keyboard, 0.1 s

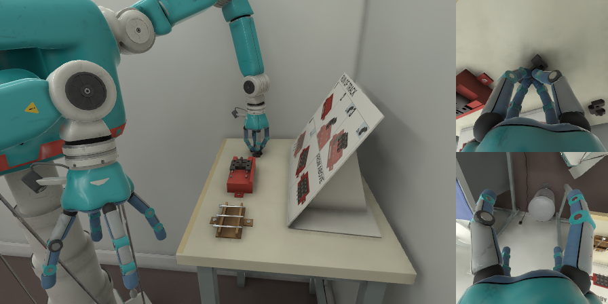R -173 277 281, 3 97 -22, 77 12 63, 126, tips 0 -73 123, 72 0 123, 0 72 123, -72 0 123. L 77 403 870, 0 100 -1, -10 1 99, 3, tips 0 8 123, 9 0 124, 0 -8 123, -9 0 123. Base. Camera 426, -2 43 90, 100 5 0

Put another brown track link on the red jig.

L> r3 x3
